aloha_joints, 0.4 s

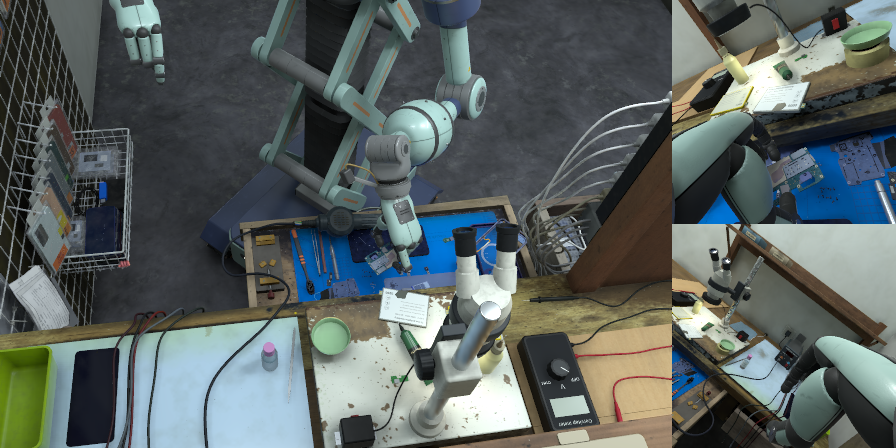R joints 88 43 -79 116 72 -47 25, 524 -10 374, 17 25 -95, 54 79 31, 21, tips 14 22 124, 15 73 125, 6 43 74, -10 40 66. L joints -10 17 9 122 -12 -91 65, 404 414 60, 12 -5 -99, -39 -92 0, 25, tips 16 -20 106, 17 -75 107, 6 -45 64, -10 -42 58. Torso joints 392. Camera 1011 662 1103, -48 -29 -83, -59 80 6
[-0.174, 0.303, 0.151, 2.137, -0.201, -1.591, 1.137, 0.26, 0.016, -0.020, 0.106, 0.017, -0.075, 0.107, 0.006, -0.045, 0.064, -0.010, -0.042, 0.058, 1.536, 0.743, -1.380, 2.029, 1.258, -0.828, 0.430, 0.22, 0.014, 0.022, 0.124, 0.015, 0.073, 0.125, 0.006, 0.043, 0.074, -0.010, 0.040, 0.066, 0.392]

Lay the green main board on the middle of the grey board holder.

[-0.197, 0.387, 0.126, 2.158, -0.013, -1.465, 0.958, 0.10, 0.016, -0.022, 0.105, 0.017, -0.071, 0.106, 0.006, -0.044, 0.065, -0.010, -0.042, 0.058, 1.537, 0.743, -1.380, 2.029, 1.258, -0.828, 0.430, 0.22, 0.014, 0.022, 0.124, 0.015, 0.072, 0.125, 0.006, 0.043, 0.074, -0.010, 0.040, 0.066, 0.392]
